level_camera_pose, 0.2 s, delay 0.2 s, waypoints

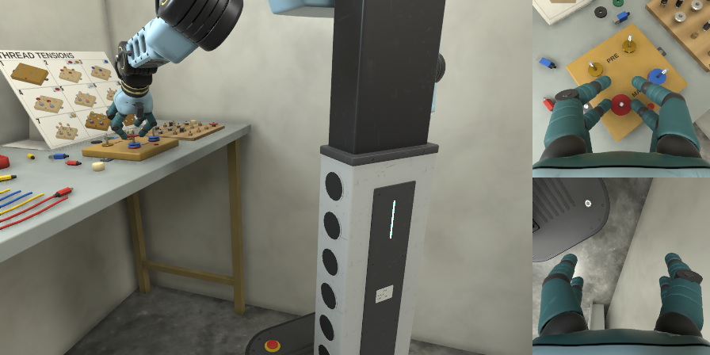R 356 548 1036, -8 98 20, 1 -20 98, 112, tips 19 -66 131, 19 66 131, -19 66 131, -19 -66 131. L -347 166 911, -36 77 53, 83 0 56, 26, tips 19 21 131, 19 -21 131, -19 -21 130, -19 21 131. Base. Camera 1076, 0 31 95, 100 1 0
R589637509492598520501480598112t500500500i500500500m500500500r500500500 L413541478464577553583500556026t500500500i500500500m500500500r500500500 B500500500

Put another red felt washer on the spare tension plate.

R589637509491598520501480598112 L413544478465577554583500555025t500499500i500500501m500504500r500496500 B500500499
